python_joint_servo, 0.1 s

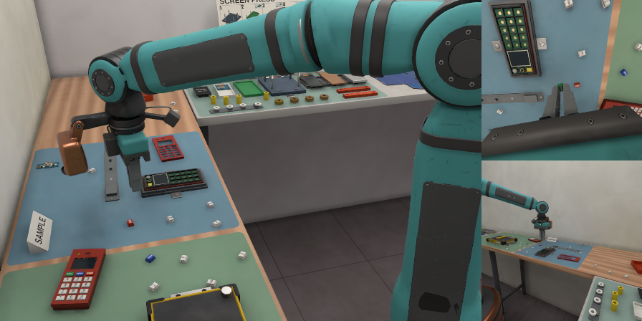R joints 16 -1 108 0 73 -53, 612 -163 891, -1 0 -100, -59 81 0, 8. Camera 267 543 1372, 16 -86 -49, -98 -18 0
arm.servo_j([0.286, -0.015, 1.886, -0.002, 1.273, -0.917])
arm.gripper.move(0.008)

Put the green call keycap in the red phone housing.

arm.servo_j([0.308, -0.017, 1.888, -0.005, 1.272, -0.737])
arm.gripper.move(0.007)
